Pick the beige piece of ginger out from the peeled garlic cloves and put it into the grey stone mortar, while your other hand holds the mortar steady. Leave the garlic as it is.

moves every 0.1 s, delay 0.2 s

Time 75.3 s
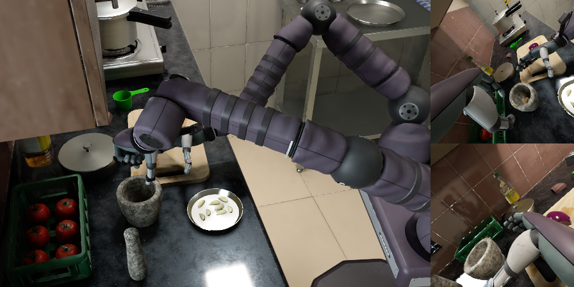C540 R460716484454526415412500547114t515466632i521619634m504619635r487620630l471620612e569643553 L455685443490600502553507416027t515489639i515429640m507465579r491468570l478468562e562647409

hold
hold
hold
hold
hold
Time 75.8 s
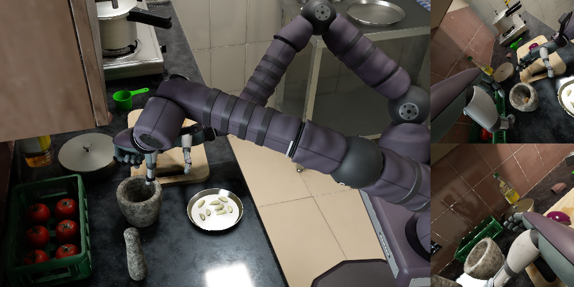C540 R460716484454526415412500547114t515466632i521619634m504619635r487620630l471620612e569643553 L455685443490600502553507416027t515489639i515429640m507465579r491468570l478468562e562647409

done
